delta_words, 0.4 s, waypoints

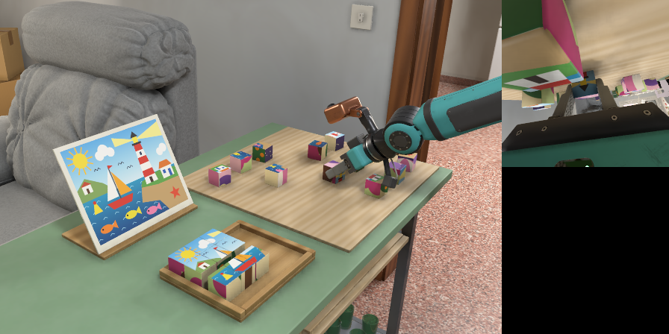R 216 540 1158, -53 67 52, -69 0 -72, 39. Camera 577, 0 42 91, 100 -1 0

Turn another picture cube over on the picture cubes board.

R left 8 up 49 near 9 tipnear 3 tipright 3 close 6
